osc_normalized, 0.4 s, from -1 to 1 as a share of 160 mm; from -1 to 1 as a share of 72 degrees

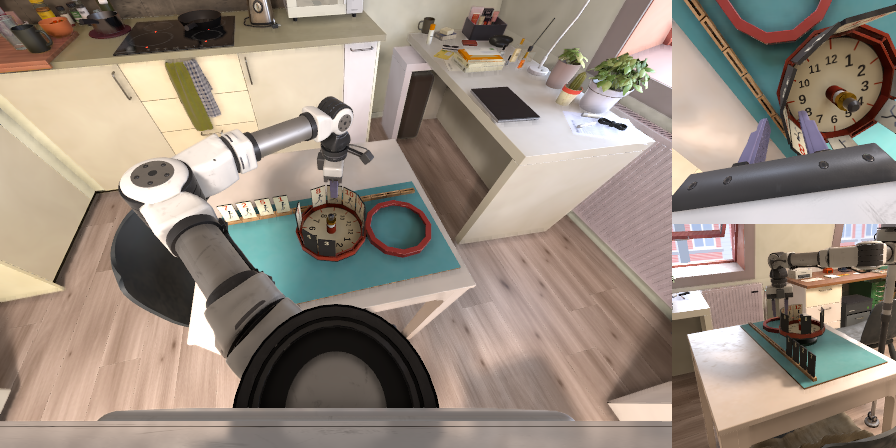R 755 3 895, 0 0 -100, -100 10 0, 40. Base. Head 0 54. Camera 243 0 1421, 59 0 -81, 0 -100 0

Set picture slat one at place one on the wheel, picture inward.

[0.006, 0.064, 0.259, 0.000, -0.001, 0.013, 0.27, 0.000, 0.000, 0.000, 0.000, 0.000]
